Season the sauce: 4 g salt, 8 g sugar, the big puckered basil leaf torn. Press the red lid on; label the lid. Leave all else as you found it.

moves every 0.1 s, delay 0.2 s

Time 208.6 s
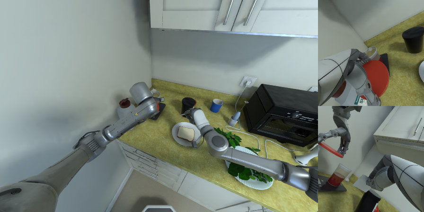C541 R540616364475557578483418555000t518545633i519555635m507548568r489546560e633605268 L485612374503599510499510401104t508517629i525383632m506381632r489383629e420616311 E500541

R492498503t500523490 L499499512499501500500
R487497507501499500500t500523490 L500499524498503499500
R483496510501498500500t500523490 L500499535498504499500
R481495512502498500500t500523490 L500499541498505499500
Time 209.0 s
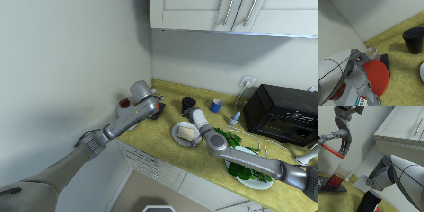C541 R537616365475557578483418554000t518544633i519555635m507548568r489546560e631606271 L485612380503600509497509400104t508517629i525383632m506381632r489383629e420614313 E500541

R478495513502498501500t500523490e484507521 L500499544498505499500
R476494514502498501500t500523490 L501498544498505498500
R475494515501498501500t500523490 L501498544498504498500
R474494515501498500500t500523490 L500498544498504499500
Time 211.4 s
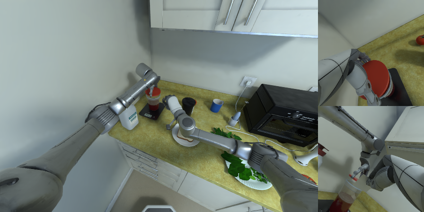C541 R506610386466550580480413546000t518544633i519555635m507548568r489546560e606613295 L488617427507600499482500402104t508517629i525383632m506381632r489383629e436589328 E500541

Rt500523490
Rt500523490
Rt500523490
Rt500523490 L499502498
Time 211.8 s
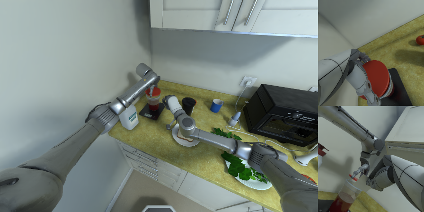C541 R506610386466550580480413546000t518544633i519555635m507548568r489546560e606613295 L488617427507600499482500402104t508517629i525383632m506381632r489383629e436589328 E500541

Rt500523490 L499505497500500499500
Rt500523490 L499508496500500498500
Rt500523490 L499508497
Rt500523490 L499508498
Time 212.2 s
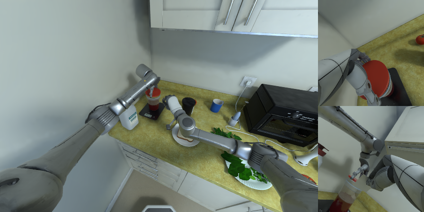C541 R506610386466550580480413546000t518544633i519555635m507548568r489546560e606613295 L489619426508600499482500402104t508517629i525383632m506381632r489383629e436591328 E500541

Rt500522490 L500506499
Rt500522490 L500504499
Rt500523490 L500503498
Rt500523490 L499503498
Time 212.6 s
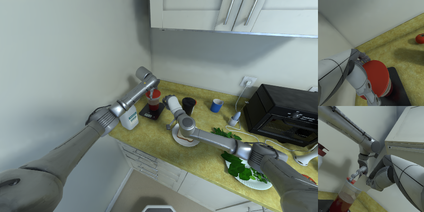C541 R506610386466550580480413546000t518544633i519554635m507548568r489546560e606613295 L489623426508600499482500402104t508517629i525383632m506381632r489383629e436592327 E500541

Rt500523490 L499502498
Rt500523490 L499501498
Rt500523490 L499501498
Rt500523490
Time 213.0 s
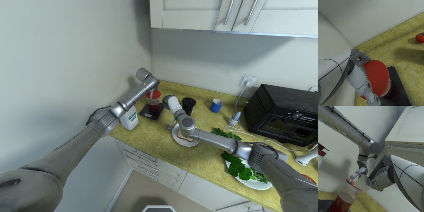C541 R506610386466550580480413546000t518544633i519554635m507548568r489546560e606613295 L489624426508600499482500402104t508517629i525383632m506381632r489383629e436593327 E500541

Rt500523490
Rt500523490
Rt500523490
Rt500523490
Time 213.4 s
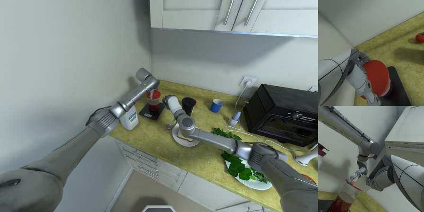C541 R506610386466550580480413546000t518544633i519554635m507548568r489546560e606613295 L489624426508600499482500402104t508517629i525382632m506381632r489383629e436593327 E500541

Rt500523490
Rt500523490
Rt500523490
Rt500523490
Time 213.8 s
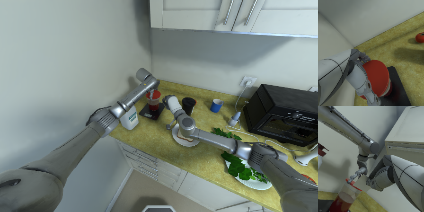C541 R506610386466550580480413546000t518544633i519554635m507548568r489546560e606613295 L489624426508600499482500402104t508517629i525382632m506381632r489383629e436593327 E500541

Rt500523490 Lt500499500m500501500r500501500
Rt500523490 Lt500499500i500501500m500501500r500501500
Rt500523490 Lt500501500i500499500m500499500r500499500
Rt500523490 Lt500501499i500499499m500499499r500499499
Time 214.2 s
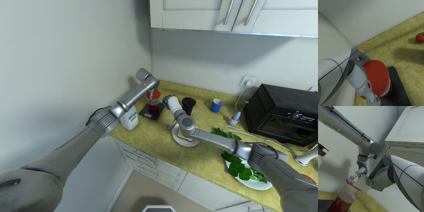C541 R506610386466550580480413546000t518544633i519554635m507548568r489546560e606613295 L489624426508600499482500402104t508517629i525382631m506381632r489383629e436593327 E500541

Rt500523490 Lt500502499i500498499m500498499r500498499
Rt500523490 Lt500502499m500498499
Rt500523490 Lt499505499i500495497m500495497r500495497
Rt500523490 Lt499506498i500493495m500494495r500491494
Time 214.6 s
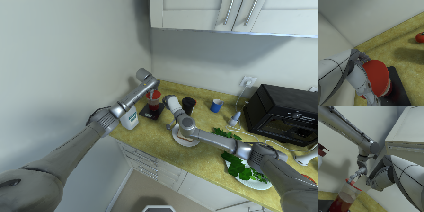C541 R506610386466550580480413546000t518544633i519554635m507548568r489546560e606613295 L488624426508600499482500402104t508519628i525380630m506379631r489381628e436593327 E500541

Rt500522490 Lm500495496
Rt500522490
Rt500523490 Li500498499
Rt500523490 Lt500501500
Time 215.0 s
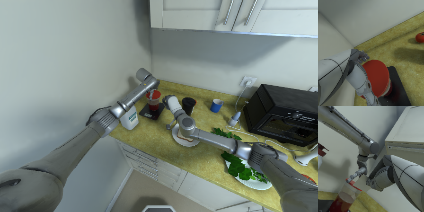C541 R506610386466550580480413546000t518544633i519554635m507548568r489546560e606613295 L488624426508600499482500402104t507524626i525374626m506373626r489373622e436593327 E500541

Rt500523490 L500498499
Rt500522490 L500495499
Rt500522490 L499491498
Rt500523490 L499486498
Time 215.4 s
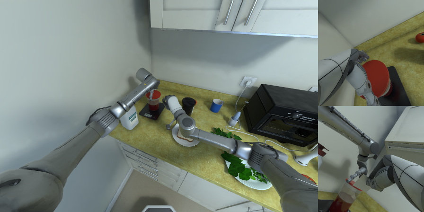C541 R506610386466550580480413546000t518544633i519554635m507548568r489546560e606613295 L489624426508600499482500402104t507525626i525373625m506373626r489372622e436593327 E500541

Rt500523490 L498482498501501500500e497490504
Rt500523490 L498481498505503500500
Rt500522490 L496484498508505500500
Rt500522490 L495490498510507500500
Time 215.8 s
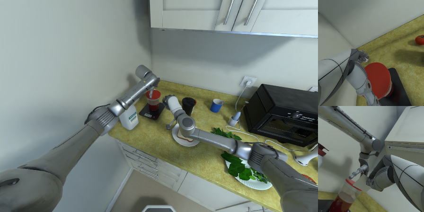C541 R506610386466550580480413546000t518544633i519554635m507548568r489546560e606613295 L488617426508600501480503402104t507525626i525373625m506373626r489372622e433591327 E500541

Rt500522490 L494493498511507500500
Rt500523490 L495495498511507500500
Rt500523491 L496495498510507500500
Rt500522491 L496495498509506500500
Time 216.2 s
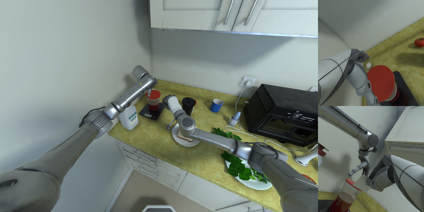C541 R506610386466550580480413546000t518544633i519554635m507548568r489546560e606613295 L487614426509598516471517406104t507525626i525373625m506373626r489372622e427595325 E500541

Rt500523490 L497496498507504500500
Rt500523490 L498498498503502500500
Rt500523490
Rt500523490
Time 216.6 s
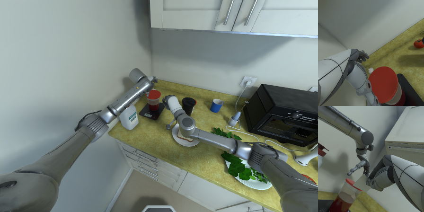C541 R506610386466550580480413546000t518544633i519554635m507548568r489546560e606613295 L486613427510597524465526410104t507525626i525373625m506373626r489372622e423598323 E500541

Rt500523490
Rt500523490
Rt500523490
Rt500523490
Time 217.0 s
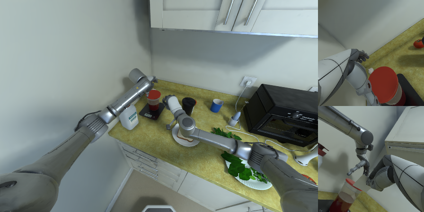C541 R506610386466550580480413546000t518544634i519554635m507548568r489546560e606613295 L486613427510597524465526410104t507525626i525373625m506373626r489372622e423598323 E500541

Rt500523490 Lt501489505i501495497m500496500r500499499
Rt500523490 Lt507449512i502487493m500486498r498493498
Rt500523490 Lt514411503i503480487m499476494r496483493
Rt500523490 Lt520391475i503480484m498472488r494480489
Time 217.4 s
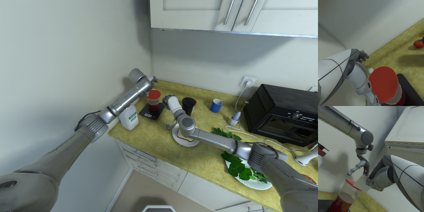C541 R506610386466550580480413546000t518544634i519554635m507548568r489546560e606613295 L486613427510597524465526410104t509511632i526367622m506367626r488370621e423598323 E500541

Rt500523490 Lt516421469i502486487m498477487r494482488
Rt504521490 Lt510457473
Lt503489491i500498498m500496496
Rt504520490i505472484 Lt500500499i496513513m500511509r500502502
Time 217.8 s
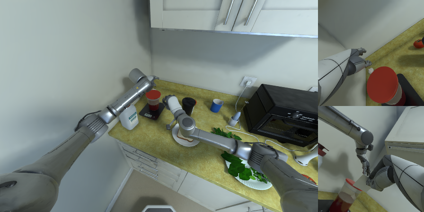C541 R506610386466550580480413546000t518544633i519554635m507548568r489546560e606613295 L486613427510597524465526410047t528404610i529346606m504335612r481347608e423598323 E500541

Ri505473485 Lt498513498i490545530m499550524r501525516
Rt504519491i506474485 Lt496531490i490580530m500599506r504581515
Ri506475486 Lt494546480i495585515m502600464r507603475
Rt504519490i506476486 Lt495539482i500560499m503563446r507577447
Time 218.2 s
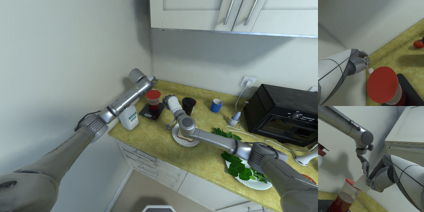C541 R506610386466550580480413546000t517543633i518553635m507548568r489546560e606613295 L486613427510597524465526410006t527412605i519389635m503390635r482380626e423598323 E500541

Ri506477486 Lt498519487i502529496r504530455
Rt504518491 Lt499506496i501510497
Ri506479487 Lt500503498i500503499m500500497r500501493
Ri506478487 Lr500500495
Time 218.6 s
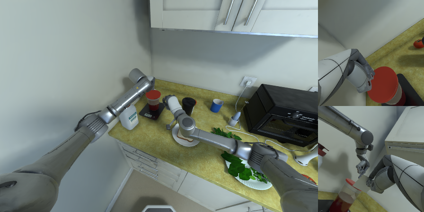C541 R506610386466550580480413546000t518543632i518553634m507548568r489546560e606613295 L486613427510597524465526410000t523450588i519447635m506453581r489457577e423598323 E500541

Rt504519492i506477487 Li499500500
Rt504519493i506476487 Lt500501500i500501500
Rt504520493i506475487 L499500498
L499506498i500500501
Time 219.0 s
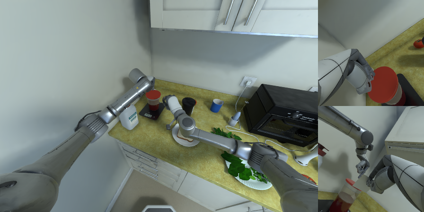C541 R506610386466550580480413546000t518543631i518553634m507548568r489546560e606613295 L486613427510597524465526410000t523452586i519448634m506453581r489457572e423598323 E500541

Rt504521492i506474486 L499513498
Rt504521492i506473486 L499516498
L499514498
Rt504522492 L499510498
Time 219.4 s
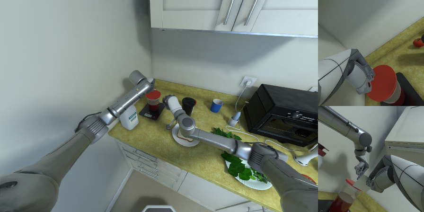C541 R506610386466550580480413546000t518543633i518554634m507548568r489546560e606613295 L486617426510597524465526410000t522452587i519449634m506453581r489457572e423600322 E500541

Ri506473485 L500506499
Rt501524491i506472485 L500503499
Rt501523490
Rt501523490i506471484
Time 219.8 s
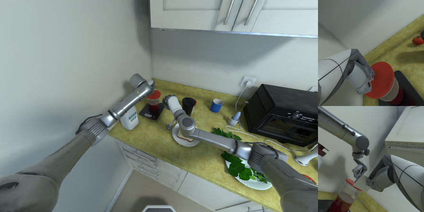C541 R506610386466550580480413546000t517544633i518554635m507548568r489546560e606613295 L486621427510597524465526410000t522452587i519449634m506453581r489457572e424602321 E500541

Rt501523490
Rt501523490
Rt501523490 L499500498
Rt501523490 L499503498
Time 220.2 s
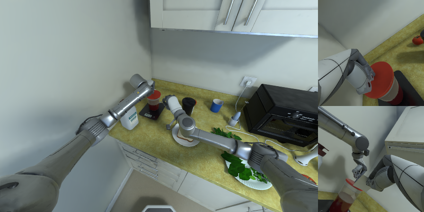C541 R506610386466550580480413546000t517544634i518554635m507548568r489546560e606613295 L486621426510597524465526410000t522452587i519449634m506453581r489457572e424602321 E500541

Rt501523490 L499505499
Rt501523490 L500507499
Rt501523490 L500509499
Rt501523490 L500512499
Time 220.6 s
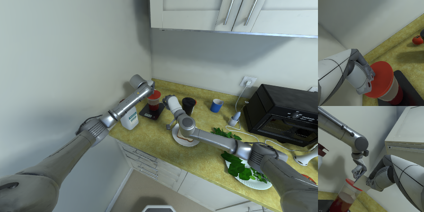C541 R506610386466550580480413546000t517544634i518554635m507548568r489546560e606613295 L485622427510596524465526410000t522452587i519449634m506453581r489457572e424602321 E500541

Rt500523490 L500515499
R500500501t500523490 L499518499
Rt500523490 L499519500i500499500
Rt500523490 L499521500i500498501
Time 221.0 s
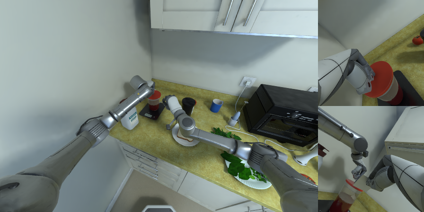C541 R506610387466550580480413546000t517544634i518554635m507548568r489546560e606614296 L486622428511596526465528411000t522452587i519448634m506453581r489457572e424603322 E500541

Rt500523490 L499522500i500499500
Rt500523490 L498523500
Rt500523490
Rt500523490
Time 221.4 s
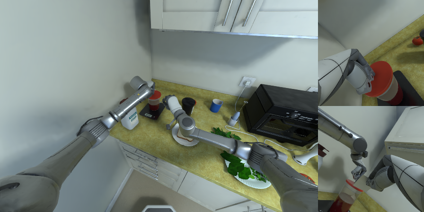C541 R506610387466550580480413545000t517544634i518554635m507548568r489546560e606614297 L486622428511596527465529411000t522452587i519448634m506453581r489457572e424604322 E500541

Rt500523490 L498524500
Rt500523490
Rt500523490 L498523500
Rt500523490
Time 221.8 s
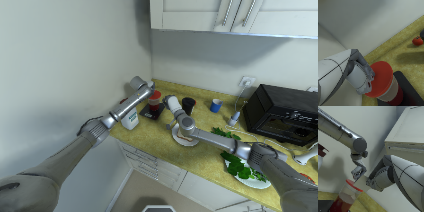C541 R506610388466550580480413545000t517544634i518554635m507548568r489546560e606614297 L486622428511596527465529411000t522453587i519449634m506453581r489457572e424604322 E500541

Rt500523490
Rt500523490 L497523500
Rt500523490
Rt500523490 Li499497501
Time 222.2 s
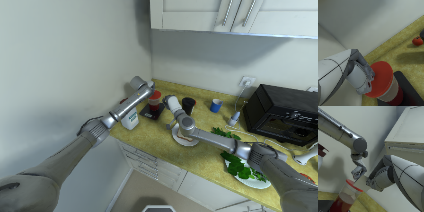C541 R506610388466550580480413546000t517544634i518554635m507548568r489546560e606614297 L486622428511596527465529411000t522453587i519449634m506453581r489457572e424604322 E500541

Rt500523490
Rt500523490
R498501504t500523490 L497522501i499497500
R495500511t500523490e495496508 L497517501
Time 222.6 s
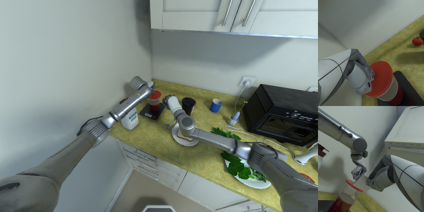C541 R506609388466550580480413545000t517544634i518554635m507548568r489546560e606614297 L486622428511596527465529411000t522453587i518447635m506453581r489457572e424604322 E500541

R491500519t500523490e490495513 L498511501i499498500
R487499525t500523490 L498503501i499497500
R485499528t500523490 L496496502498501501500i499496501
R484497528t500523490 L493490505498505501500i499495501
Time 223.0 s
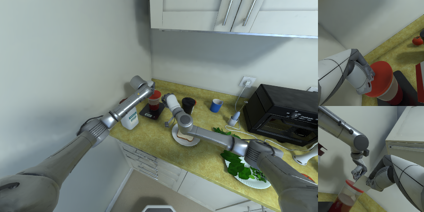C541 R503609393466550580480413546000t517544634i518554635m507548568r489546560e602612300 L486622428510596525465527410000t522453587i519449634m506453581r489457572e424603322 E500541

R484496528t500523490e477494518 L490486508499509501500i499494501
R484497527t500523490e476493519 L489487509499511501500i499497501
R484497528t500523490e474493518 L488492510498511501500i500498501
R484498529t500523490e472494517 L490495510498510501500i500501500
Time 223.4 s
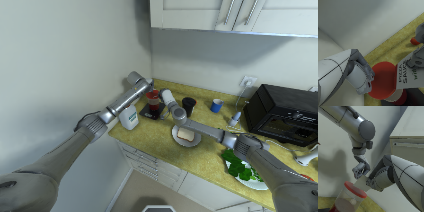C541 R497609405466550580480413546000t517544634i518554635m507548568r489546560e593610306 L483618430511597522455525414000t522453587i518448635m506453581r489457572e422596323 E500541

R485499529t500523490e472494516 L492495509499508500500
R488502525t500523490e475495513
R490501520t500523490
R493502513t500523490 L500499497
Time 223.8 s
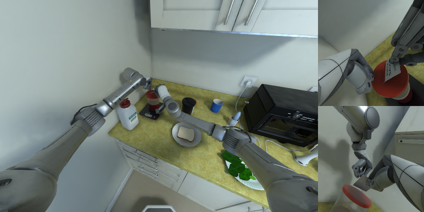C542 R491609417466550580480413546000t517544634i518554635m507548568r489546560e583608312 L480617434513597519446523419000t522453587i519449634m506453581r489457572e421589326 E500541

R495501509t500523490
R496502507t500523490
R497501507t500523490
Rt500523490
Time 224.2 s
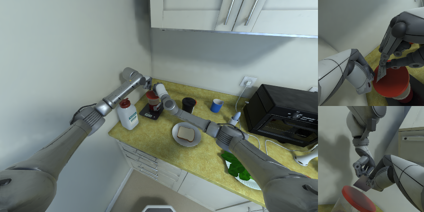C541 R489610423466550580480413546000t517544634i518554635m507548568r489546560e578607315 L480617434513597519446523419000t522453587i519450634m506453581r489457572e421590326 E500541

Rt500523490
Rt500523490
Rt500523490
Rt500523490
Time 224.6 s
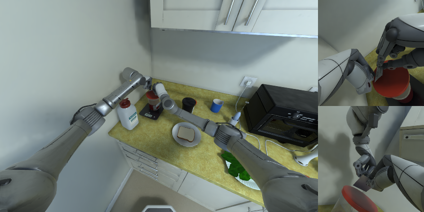C542 R488611424466550580480413546000t517544634i518554635m507548568r489546560e577607315 L480617434513597519446523419000t522453587i519450634m506453581r489457572e421590326 E500541

Rt500523490
Rt500523490 L501499499
R501498498t500523490
Rt500523490 L501499498
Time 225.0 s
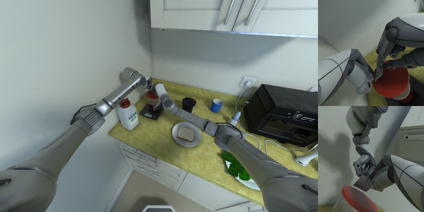C541 R488611424466550580480413546000t517544634i518554635m507548568r489546560e577607315 L480617434513597519446523419000t522453587i519450634m506453581r489457572e421590326 E500541

Rt500523490
Rt500523490
Rt500523490
Rt500523490
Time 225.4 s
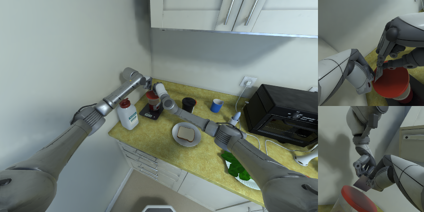C541 R489611424466550580480413546000t517544634i518554635m507548568r489546560e577607315 L480617434513597519446523419000t522453587i519450634m506453581r489457572e421590326 E500541

Rt500523490
Rt500523490
R500499499t500523490 L500499498501501500500
R501502500t500523490 L501499498502501499500
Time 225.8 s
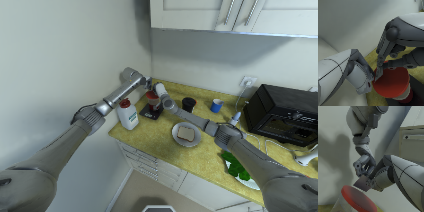C541 R489611424466550580480413546000t517544634i518554635m507548568r489546560e577607315 L480617434513597519446523419000t522453587i519450634m506453581r489457572e421590326 E500541

R501505500t500523490 L501499498503501499500
R501506499t500523490
R501505498t500523490 L502499498
R501505496t500523490 L504499497
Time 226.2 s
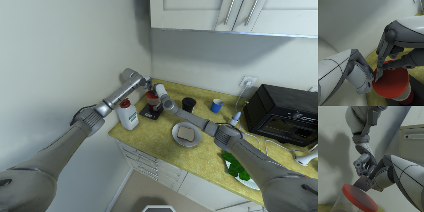C541 R489613424466550580480413546000t517544634i518554635m507548568r489546560e576607315 L480617434514597521445526421000t522453587i519450634m506453581r489457572e421591326 E500541

R502506495t500523490 L505500497
R502506494t500523490 L506502496
R503506494t500523490 L506503496
R502505494t500523490 L506504496
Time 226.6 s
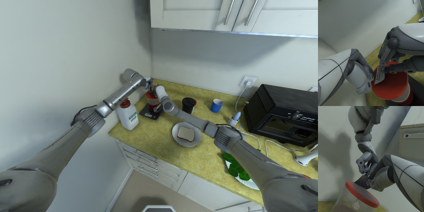C541 R489616423466550580480413546000t517544634i518554635m507548568r489546560e577609314 L482618433514597521445526421000t522453587i519450634m506453581r489457572e421592325 E500541

R502503495t500523490 L505505496
R501501496t500523490 L503505496
R500501497t500523490 L501505497
Rt500523490 L500504498
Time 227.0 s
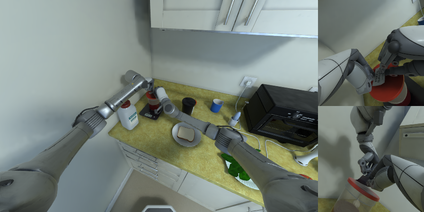C541 R490618422466550580480413546000t517544634i518554635m507548568r489546560e578610313 L484620432514597521445526421000t522453587i519450634m506453581r489457572e422593325 E500541

R500499498t500523490 L500503499
Rt500523490 L500502499
Rt500523490 Li500498501
Rt500523490 L500501498
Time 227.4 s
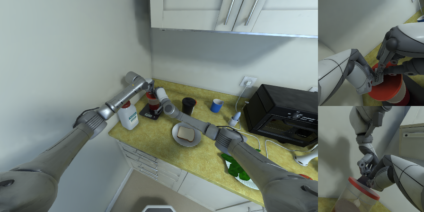C541 R490618422466550580480413546000t517544634i518554635m507548568r489546560e578610313 L484622432514597521445526421000t522453587i519450634m506453581r489457572e423594325 E500541

Rt499523490
Rt499523490 Li499498501
Rt499523490
Rt499523490 Li499497501
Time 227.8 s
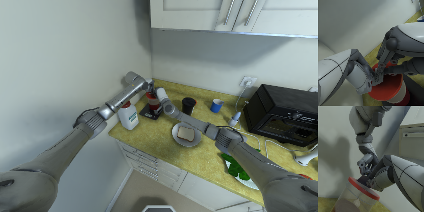C541 R490618422466550580480413546000t517544634i518554635m507548568r489546560e578610313 L484621432515597522445526421000t522452587i519449634m506453581r489457572e423594325 E500541

Rt499523490
Rt499523490
Rt499516494i503480491
R500497498t500504499i501495498 L500502498i499496501
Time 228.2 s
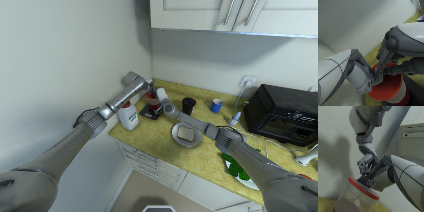C541 R490618422466550580480413546000t517544634i518554635m507548568r489546560e578610313 L484621432515597521445526421000t522452587i519449634m506453581r489457572e423594325 E500541

Rt500499500i499500500
R500496498i499501500 L500503499
Rt500499500 Li499495501
R500497497t500500499i500501499
